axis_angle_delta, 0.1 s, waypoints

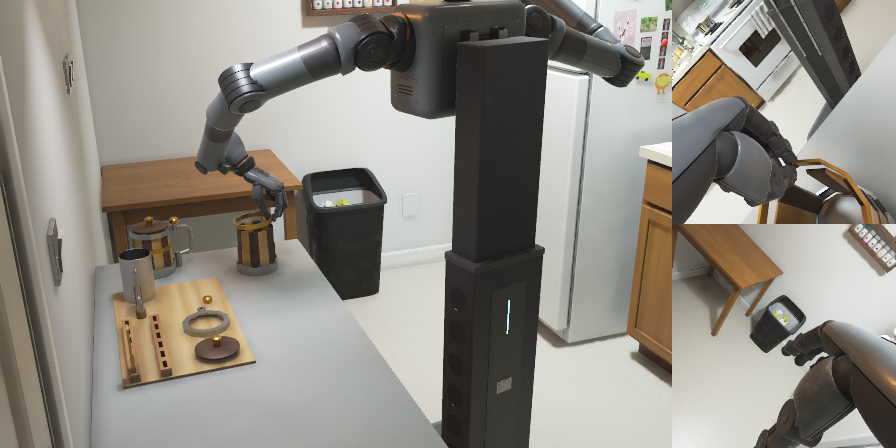R 374 -477 1343, 0 0 -100, 100 0 0, 96, tips 17 -13 122, 29 106 123, 6 107 125, -18 107 121. L 378 352 973, -2 -1 -100, 53 85 -2, 0, tips 17 -42 121, 24 -56 124, 6 -56 122, -13 -42 56. Base. Camera -1295 1072 1603, 82 -45 -34, -49 -87 -3

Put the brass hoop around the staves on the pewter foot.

right position: 0.0 -0.1 -0.1
left position: -0.1 -0.1 -0.8; rotation: -0.02 -0.60 -0.80 0.5; thumb: 0.2 -1.8 -0.8; index: -0.1 1.1 -0.4; middle: 0.0 0.8 -0.4; ring: 0.0 0.0 0.0
base: 0.0 0.0 0.0
